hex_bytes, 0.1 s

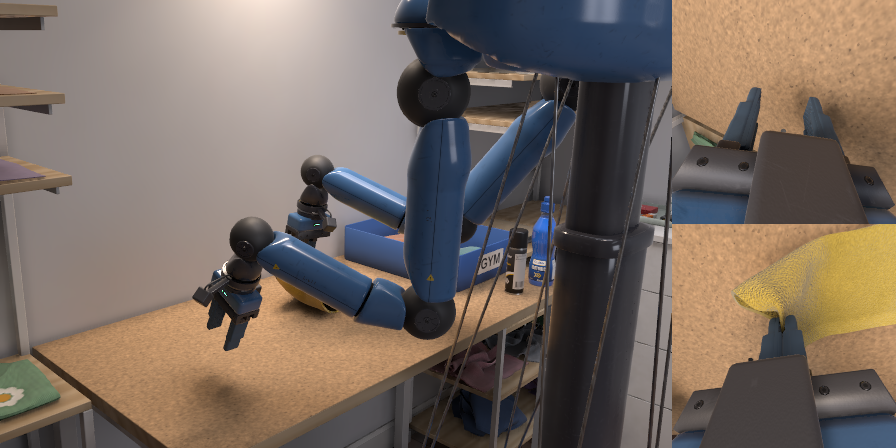R -70 503 1525, -15 99 6, 76 7 65, 5. L -203 529 1194, -29 91 31, 62 42 -66, 49. Base. Camera 615, 0 26 97, 100 -1 0

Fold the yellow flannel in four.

8158897B289D813816F2C8008008008008008007B0800800800
